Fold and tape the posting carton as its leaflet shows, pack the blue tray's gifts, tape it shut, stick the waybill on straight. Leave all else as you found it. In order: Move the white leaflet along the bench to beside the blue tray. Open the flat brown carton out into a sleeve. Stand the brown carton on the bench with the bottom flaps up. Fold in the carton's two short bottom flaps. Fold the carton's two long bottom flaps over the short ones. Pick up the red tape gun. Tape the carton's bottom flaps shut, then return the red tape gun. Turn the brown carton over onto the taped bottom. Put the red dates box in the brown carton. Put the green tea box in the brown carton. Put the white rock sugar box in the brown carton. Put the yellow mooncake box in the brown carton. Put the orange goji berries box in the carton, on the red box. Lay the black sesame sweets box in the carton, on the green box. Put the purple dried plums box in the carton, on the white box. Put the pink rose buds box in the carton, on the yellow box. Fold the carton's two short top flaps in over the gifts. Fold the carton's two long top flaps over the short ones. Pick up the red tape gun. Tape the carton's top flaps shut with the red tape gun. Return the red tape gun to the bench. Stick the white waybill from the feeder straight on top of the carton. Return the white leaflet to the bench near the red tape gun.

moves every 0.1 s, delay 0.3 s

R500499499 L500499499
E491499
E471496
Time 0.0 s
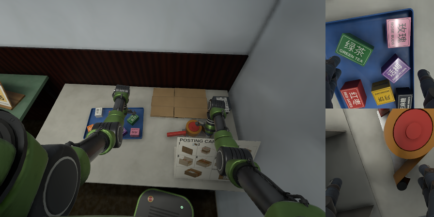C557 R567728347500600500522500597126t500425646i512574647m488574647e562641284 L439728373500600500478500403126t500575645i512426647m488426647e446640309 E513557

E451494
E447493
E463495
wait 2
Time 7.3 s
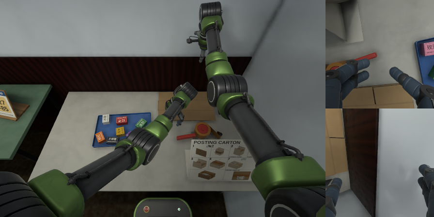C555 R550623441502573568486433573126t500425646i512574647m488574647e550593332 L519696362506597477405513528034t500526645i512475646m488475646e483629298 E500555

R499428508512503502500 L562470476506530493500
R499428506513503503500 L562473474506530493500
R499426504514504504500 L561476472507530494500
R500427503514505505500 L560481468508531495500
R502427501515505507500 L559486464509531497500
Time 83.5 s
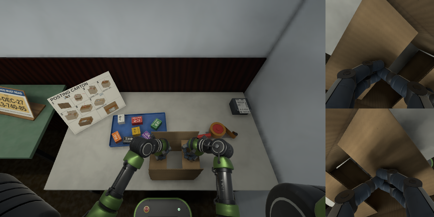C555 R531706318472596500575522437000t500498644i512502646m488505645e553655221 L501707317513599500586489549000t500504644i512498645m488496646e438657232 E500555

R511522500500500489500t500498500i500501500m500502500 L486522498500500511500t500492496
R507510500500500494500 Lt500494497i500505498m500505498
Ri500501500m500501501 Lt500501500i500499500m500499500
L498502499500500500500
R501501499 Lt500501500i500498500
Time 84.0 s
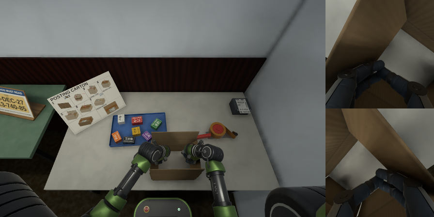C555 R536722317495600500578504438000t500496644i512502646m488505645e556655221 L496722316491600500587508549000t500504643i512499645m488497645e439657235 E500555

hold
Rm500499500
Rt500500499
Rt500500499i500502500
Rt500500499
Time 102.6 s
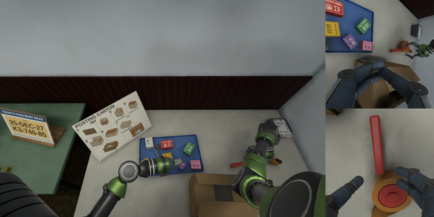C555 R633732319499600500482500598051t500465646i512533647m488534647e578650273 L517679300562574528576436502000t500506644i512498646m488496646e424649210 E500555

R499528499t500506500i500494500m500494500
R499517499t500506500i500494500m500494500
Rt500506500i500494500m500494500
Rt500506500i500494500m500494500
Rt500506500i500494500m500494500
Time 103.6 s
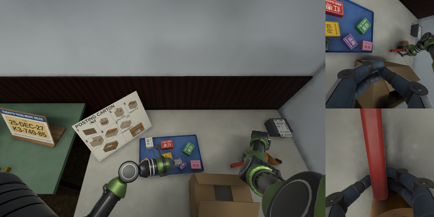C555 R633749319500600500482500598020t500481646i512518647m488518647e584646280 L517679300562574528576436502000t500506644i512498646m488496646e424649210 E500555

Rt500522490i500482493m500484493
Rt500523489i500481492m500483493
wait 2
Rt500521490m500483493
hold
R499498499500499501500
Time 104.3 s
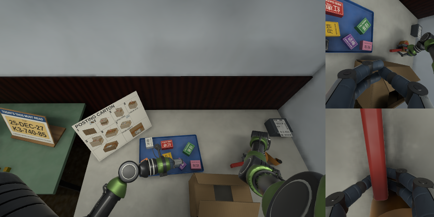C555 R633749319500600500482500598016t500483645i512516647m488516647e584646280 L517679300562574528576436502000t500506644i512498646m488496646e424649210 E500555

R500494499499492503500
R500489499498483506500
R500485500497477507500
R500484500496475508500
R500484500496475507500
R500483500496476507500
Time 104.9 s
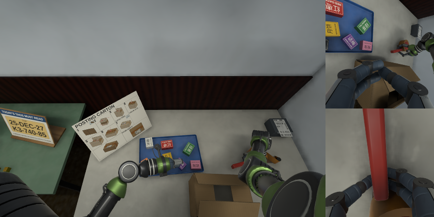C555 R633747318495600498470500595016t500484645i512517647m488516647e584646279 L517679300562574528576436502000t500506644i512498646m488496646e423649210 E500555

R500483500496476507500t500519492i500479492m500481492
R500483501495475507500
R499484501494475507500
R499484501494476506500
R499483500492477505500
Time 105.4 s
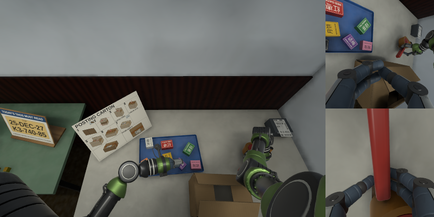C555 R633740319486598488437501578016t500485644i512518647m488517647e582647278 L517679300562574528576436502000t500506644i512498646m488496646e423649210 E500555

R499482500490478505500i500478491m500480491
R499479501487479504500
R499477501484481503500
R498476502482482503500
R499476502481483502500
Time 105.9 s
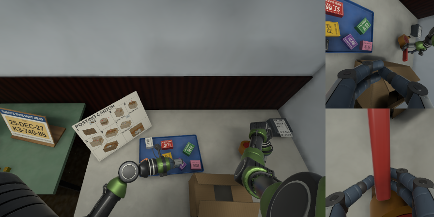C555 R633733319485594469413503550016t500485644i512518648m488517647e580647279 L517679300562574528576436502000t500506644i512498646m488496646e423649210 E500555

R498476501481483502500
R498477501481484502500
R498478501481484502500
R498479501481483502500
R498480501481483502500
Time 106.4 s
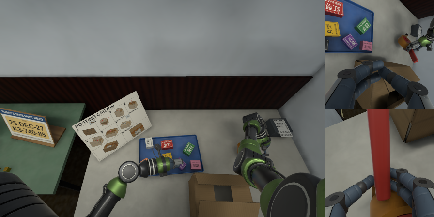C555 R633722319496578438402510519016t500485644i512518648m488517647e580643288 L517679299562574528576436502000t500506644i512498646m488496646e423649210 E500555

R497481500480483502500t500518493
R498482500480483502500
R498483500481483502500
R498485500481484502500
R497485500482485502500
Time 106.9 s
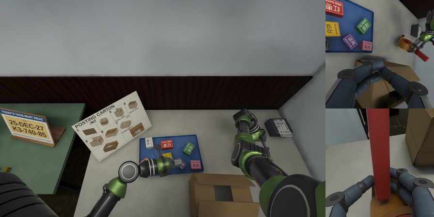C555 R633714319511558420401509493016t500484644i512517647m488517647e578640293 L517679299562574528576436502000t500506644i512498646m488496646e423649210 E500555

R498480500486487502500
R498474499490491501500
R499466498495495501500
R499463498
R499472498
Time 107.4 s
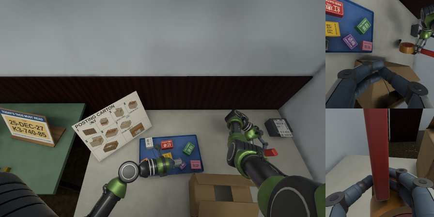C555 R633705319531535411405501467016t500484645i512517647m488517647e573642292 L517679299562574528576436502000t500506644i512498646m488496646e423649210 E500555

R498485499
R499495499499500500500
R499498500
hold
R499498499500501501500
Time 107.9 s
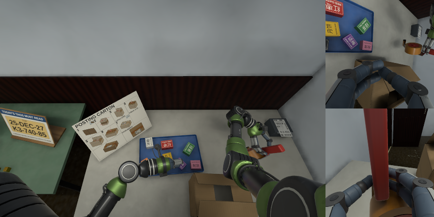C555 R633695319532533411406500466016t500483645i512517647m488516647e570646286 L517679300562574528576436502000t500506644i512498646m488496646e424649210 E500555

R497498496498504506500
R495498492495508513500
R493499489493513521500
R492500488494517527500
R491501489497519531500
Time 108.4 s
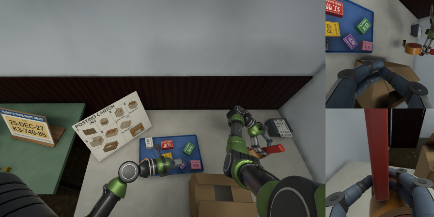C555 R632695318526532409405493470016t500483645i512517647m488516647e572645287 L517679299562574528576436502000t500506644i512498646m488496646e424649210 E500555

R490502491501521531500
R488502493505522530500
R487502496509524528500
R486503500512526525500
R485503503513528522500
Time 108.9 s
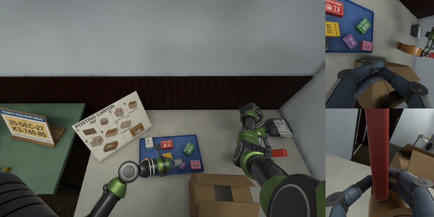C555 R627696313490531405411455495016t500483645i512516647m488516647e579640293 L517679299562574528576436502000t500506644i512498646m488496646e423649210 E500555

R485502507514530519500
R486501511515532516500
R487500515515534513500
R488499518513535511500
R490499521512535510500
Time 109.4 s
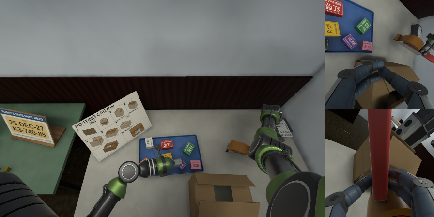C555 R620698315442534426435426516016t500482645i512516647m488515646e592633295 L517679299562574528576436502000t500506644i512498646m488496646e423649210 E500555

R493498523510536508500
R495498526509537507500
R497498527507538506500
R499499528505538506500
R501500529503538506500t500521491i500480491m500485492
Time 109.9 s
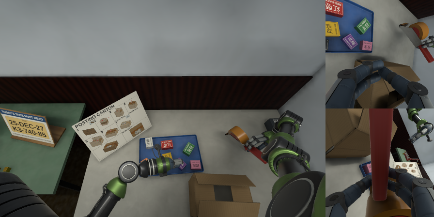C555 R614699327407531478463412531016t500482646i512516647m488514646e602631289 L517679299562574528576436502000t500506644i512498646m488496646e423649210 E500555

R502501530501538507500
R503501531500538507500
R502502531498537507500
R502503530496537508500
R500503531495537509500
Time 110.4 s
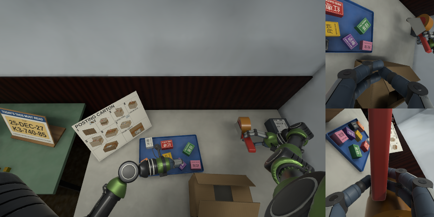C555 R615699340407523529490409541016t500481646i512516647m488514645e603634283 L517679299562574528576436502000t500506644i512498646m488496646e423649210 E500555

R499502531494536511500i500481492m500486494
R499501532493535512500
R498499532491534514500
R498497533490533516500
R498495532490532517500
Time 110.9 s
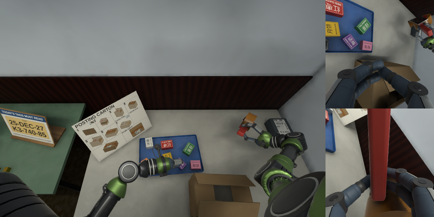C555 R616700358437516576531415543016t500481646i512515647m488513645e594644274 L517679300562574528576436502000t500506644i512498646m488496646e423649210 E500555

R499494528492527516500
R499494521494521514500
R500495513496513509500
hold
hold
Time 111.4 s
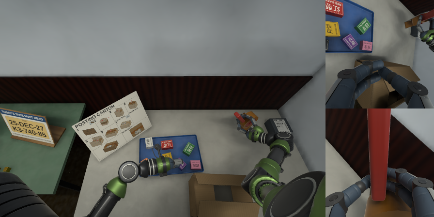C555 R617699372471517594568434533016t500481646i512515647m488513645e584649270 L517679300562574528576436502000t500506644i512498646m488496646e423649210 E500555

hold
hold
Rm500487495
hold
R498498499
hold
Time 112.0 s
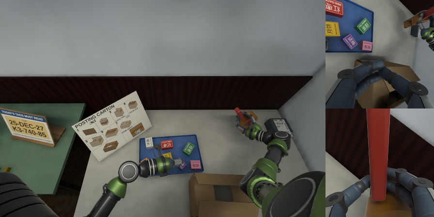C555 R618699373476518595572437530016t500481646i512515647m488513645e583649270 L517679300562574528576436502000t500506644i512498646m488496646e423649210 E500555

hold
hold
B498500500
B491499500
B480497500
B469495500
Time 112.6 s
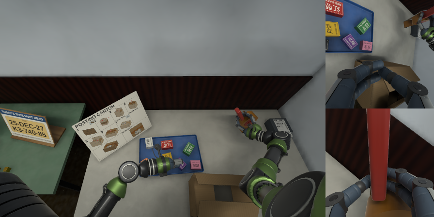C555 R617699373476518595572437530016t500481646i512515647m488514645e583649270 L517679299562574528576436502000t500506644i512498646m488496646e423649210 E500555

B460494500
B452493499
R499497497 B445492499
Rt500523490 B440491500
R499498500500500498500 B436490500
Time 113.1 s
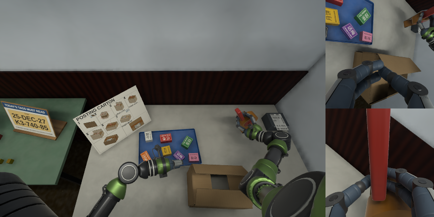C555 R617699372476518595572437530016t500481646i512515647m488514646e583650268 L517679298562574528576436502000t500506644i512498646m488496646e423649209 E500555

B434490499
R499498499 B434490499
B436490500
B438491500
B443492499
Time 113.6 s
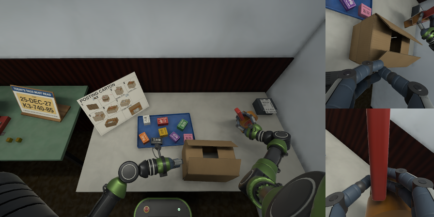C555 R617699373476518595571437530016t500481646i512516647m488514646e582650273 L517679299562574528576436502000t500506644i512498646m488496646e423649213 E500555

B449493499
B457493500
B466495500
B476496500
B486498500
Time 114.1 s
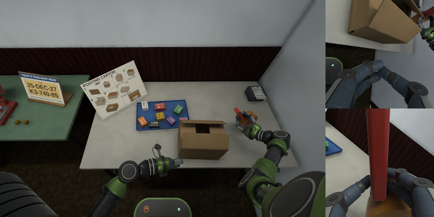C555 R617698374476518595571437530016t500481646i512516647m488514646e583650271 L517679300562574528576436501000t500506644i512498646m488496646e423649211 E500555

hold
hold
hold
hold
hold
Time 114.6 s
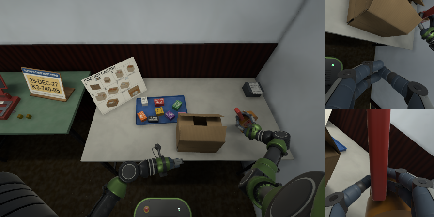C555 R617698374476518595571437530016t500481646i512516647m488514646e583650271 L517679300561574528576436501000t500506644i512498646m488496646e423649211 E500555

hold
R503496497 L498504504507501505500t500501500i500498500m500498500
R507494498501502500500 L497509512514501510500t500515503i500485503m500484503
R512492498501503501500 L495515522522501516500t500529503i500470502m500465502
R514490497501504501500 L492518528526501520500t500539500i500459500m500462500
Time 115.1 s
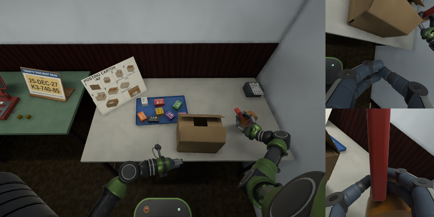C555 R617699373476518595571437530016t500481646i512516647m488514646e583650270 L517679300561574529577437500000t500506644i512497646m488496646e423649211 E500555

R515489496501503502500m500488496 L489519531529501523500
R515488496501503502500 L486518532530500524500t500517498i500480498m500484498
R514488496501504503500 L483516532531500524500
R513488496501504503500 L481513534531500524500
R511489497501504504500 L480510534530500524500
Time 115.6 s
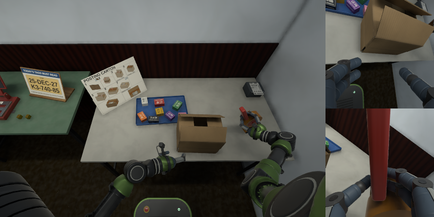C555 R623696372479517596574439527016t500481646i512516647m488514646e585649269 L513686311541573554591463481071t500545646i512458648m488458647e423651214 E500555

R511489498501504505500 L479507533530499524500
R510489498501504505500 L479503532530499524500
R509489498500504505500 L480499530530500524500
R508489498500504506500 L482495528530501524500
R507489499500503506500 L483492526530501524500
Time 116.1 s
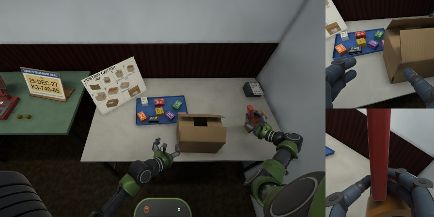C555 R629691372484514598580444521016t500481646i512516647m488514646e587648269 L505691328517551584596510475079t500549645i512452647m488453646e423652218 E500555

R506489498501503507500 L486489523530502524500
R506490498501503507500 L489487521530502524500
R505491498501504508500 L492484519530503524500
R504491498500504508500 L495483517530504524500
R502490497500503508500 L500481514530505524500
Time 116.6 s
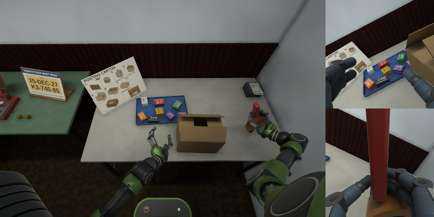C555 R634687371489513599587454516016t500482646i512516647m488514646e589648269 L497687342507506600581558490079t500549645i512452647m488453646e427654221 E500555

R502490496500503509500 L503480512529505524500
R501491496501503509500 L508479509529506524500
R500492496501503510500 L511479508529507524500
R499492496501503510500 L515480506529509524500
R499492496501503510500 L517481506529509523500
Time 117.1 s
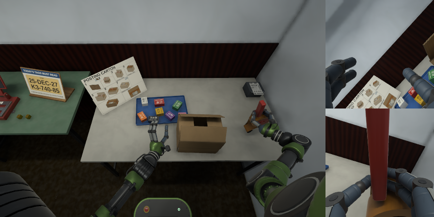C555 R636684370492511599594467511016t500482646i512516647m488514646e589648268 L498677348520466592554582518079t500549645i512452647m488453646e432655225 E500555

R499493495501503510500 L520483505529510523500
R498494494501503511500 L522484504528511524500
R497494493501503511500 L523486503527512524500
R497494493501503512500 L524489503527512524500
R497495493501503512500 L524492503527513524500
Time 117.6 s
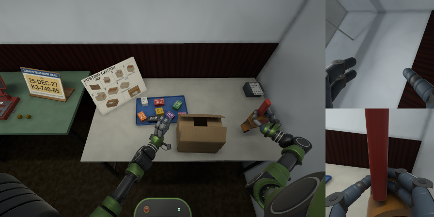C555 R636681369495510599598482507016t500482645i512515647m488514646e588649267 L506670351547444568531583547079t500549645i512452647m488453646e437657231 E500555

R497496492501502512500 L523494504526513525500
R496497492501502512500 L522496505525514525500
R496497491501502512500t500523489m500486494 L521499506525514526500
R495498491501502513500 L520502507525515526500
R496499491501502513500 L518505508524515526500
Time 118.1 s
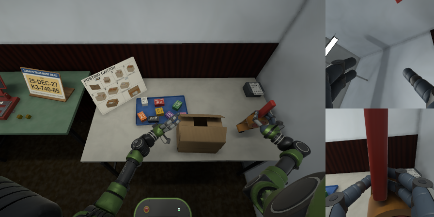C555 R635680366498508600600503502016t500482645i512516647m488515646e585650264 L519666352581449528513563577079t500549645i512452647m488453646e444658244 E500555

R496500491501502514500 L516507508523516526500
R496501491501502514500 L514509508522517527500
R497501491500502514500 L513511509522517528500
R497502491500502514500 L511513509521517528500
R497503491500502514500 L510514509520518528500
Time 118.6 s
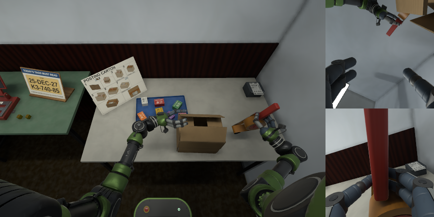C555 R634680363499507600598522499016t500483645i512516647m488516647e583651262 L528668355597478496513538592079t500549645i512452647m488453646e448657257 E500555

R497504491500502515500 L509514508519519528500
R498505492499501516500 L509514507518520528500
R498505493499501516500t500521491m500483493 L508514505517520527500
R498505494499501514500 L507512504515518523500
R498504495499501511500 L505509502512515519500
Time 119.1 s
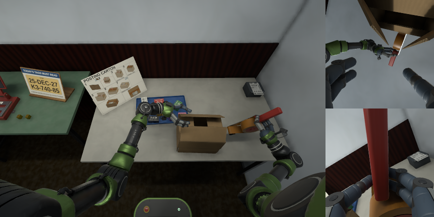C555 R633682359501507600590543496016t500483644i512516647m488516647e581652260 L533676358591525469528517595079t500549645i512452647m488453646e453652274 E500555

L503504500507510512500
R498499497500500503500
hold
hold
R499498499
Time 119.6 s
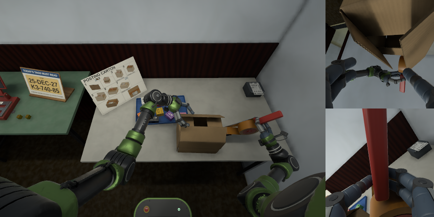C555 R633685357501509600581558494016t500483645i512516647m488516647e580653259 L535682360570557457546511588079t500549645i512452647m488453646e459646286 E500555

hold
hold
hold
L498499498
hold
hold
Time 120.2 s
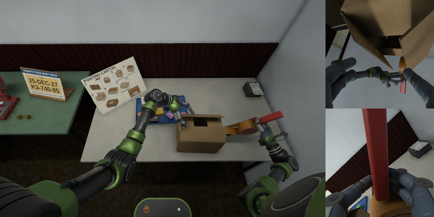C555 R633685357500509600581558494016t500483645i512516647m488516647e580653259 L536682360570557457546511588079t500549645i512452647m488453646e459646286 E500555

hold
L499510499
R499498500499499500500 L499522499
L499530499
L499531499
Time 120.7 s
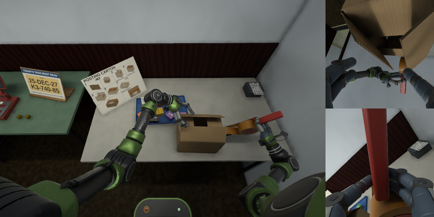C555 R633685357500509600581558494016t500483645i512516647m488516647e580653259 L535682359570557457546511588079t500549645i512452647m488453646e459646286 E500555

R499497500499500501500 L498530499
L498528499
L498525499
R499498499499499500500 L499523499
L499520498
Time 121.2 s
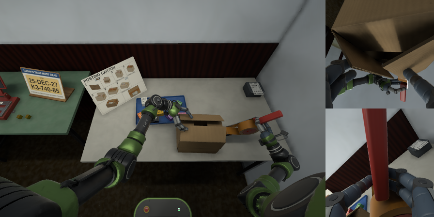C555 R633685358500511599581559494016t500483645i512516647m488516647e581653260 L535694360570557456546511588080t500549645i512451647m488453646e460645288 E500555

R499499500500500501500 L499518498
R496499500500501505500 L498514497i500501500
R493498500500501509500 L498509498501500501500t500502500
R491498499500501512500t500520492m500482492 Lt500503500
R490498499500502513500 Li500501501
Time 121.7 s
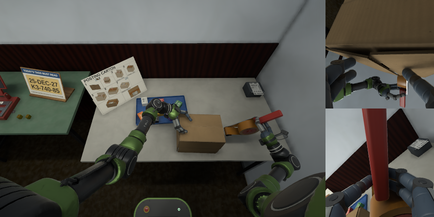C555 R633685358499511599580560494016t500483645i512516647m488516647e581653260 L536702360570557456546511588078t500547645i512452646m488453646e461643291 E500555

R490498499500502514500 L498505497500500501500t500504500
R491498500500502514500
R491498500500502514500 Lt500504500
R490499500500501513500t500519492m500478491
R492499499500501510500 Lt500504500
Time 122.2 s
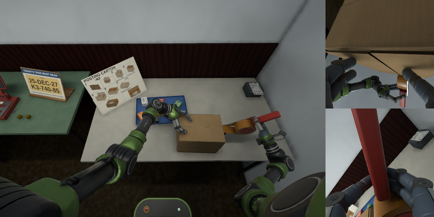C555 R629685359499511599567574492016t500484645i512515647m488519647e576654258 L535702361570557457547510588078t500548645i512453646m488453646e461643292 E500555

Lt500505500i500500501
R496499499
Ri500483493 Li500499501
Lt500505500
R497498500
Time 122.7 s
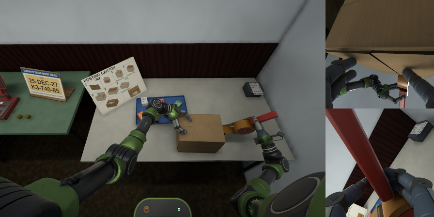C555 R627685359500512599558581491017t500484645i512514646m488522647e573655257 L535702361570557456547510588078t500548645i512453647m488453646e461643292 E500555

R497493500 Lt500506500
R496487499500500503500 L499506497i500498500
R496482499501500504500
R495480499 Li500497500
R494480499
R493481500500500502500 Lt500506500
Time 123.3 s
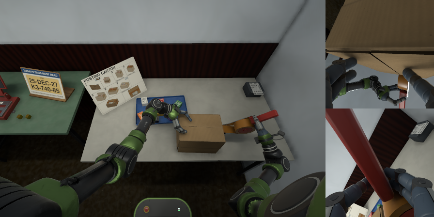C555 R627682359500512599558581490018t500484645i512514647m488522648e572655256 L535702361570557456547510588078t500548646i512453647m488453646e461643292 E500555

R491481500500500500500 Li500496500
R488482500500500498500
R484483499500500495500
R482483500500500493500 Li500496500
R479484500500500491500
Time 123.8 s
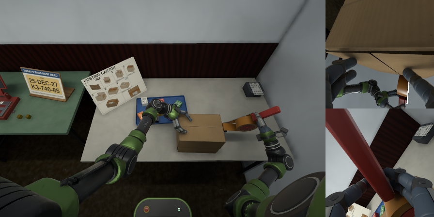C555 R624673359500512599559580491018t500484645i512514646m488523648e567657253 L535702361570557457547509588079t500549646i512453647m488453646e461643291 E500555

R479484500500500491500 Li500495500
R478485500500500490500 Lt500507499
R477485500500500490500 L499506497
R477486500500500489500t500518493i500484494
R476487500500500489500
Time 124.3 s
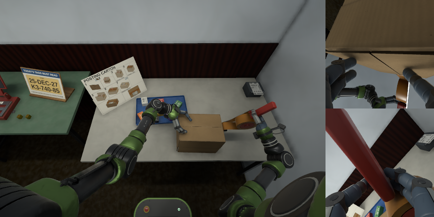C555 R617667359503512599572568490018t500484645i512514646m488524648e561658249 L535702361570557457547509588080t500549646i512452646m488453646e461643291 E500555

R475489500500500489500
R475491500500500489500
R475493500500500489500 Li500496501
R474494500500499489500 Lt500505500
R473494500500499489500
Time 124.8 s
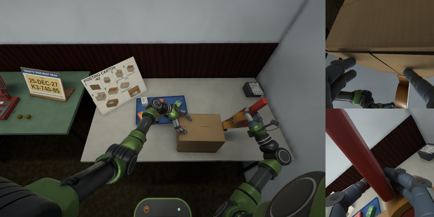C555 R608662359506511599585552489019t500483645i512514647m488523648e555658245 L535703361570557457547509588080t500550645i512452646m488453646e461643292 E500555

R474494500499500488500
R474495500499500488500 Li500497500
R474495499500500488500i500485494m500473489
R473496500500499489500m500472488
R473498500500499488500
